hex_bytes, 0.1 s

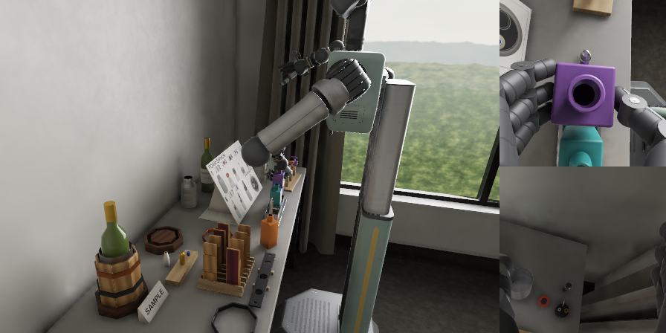R 185 161 1809, -81 50 29, 8 -41 91, 126, tips 0 -75 145, 23 74 147, 0 74 147, -23 74 147. L 159 590 1427, 14 82 56, 97 1 -26, 45, tips 0 32 145, 23 -30 147, 0 -31 147, -23 -30 146. Base. Camera 1533, 1 36 93, 100 -3 0

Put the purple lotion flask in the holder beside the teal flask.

8008008008008008000008008008008008008008008008008008008007FE80280B800800800C2280080080080080080080080D7F3800800800800800800
